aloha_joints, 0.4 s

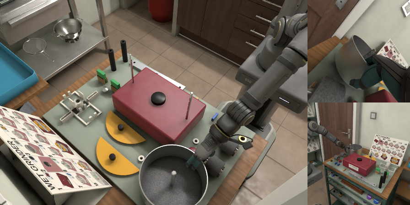R joints -28 42 -30 99 30 -4 -3, 627 4 78, 22 -6 -97, 94 -25 22, 26, tips 12 20 105, 17 58 106, 4 58 105. Torso joints 533. Base. Camera 950 93 828, -45 -38 -81, -65 76 0
[-0.483, 0.733, -0.517, 1.726, 0.526, -0.062, -0.051, 0.32, 0.012, 0.020, 0.105, 0.017, 0.058, 0.106, 0.004, 0.058, 0.105, 0.533, 0.000, 0.000, 0.000]

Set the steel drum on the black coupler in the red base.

[-0.477, 0.735, -0.509, 1.727, 0.525, -0.068, -0.051, 0.18, 0.012, 0.027, 0.105, 0.017, 0.051, 0.106, 0.004, 0.053, 0.105, 0.533, 0.000, 0.000, 0.000]
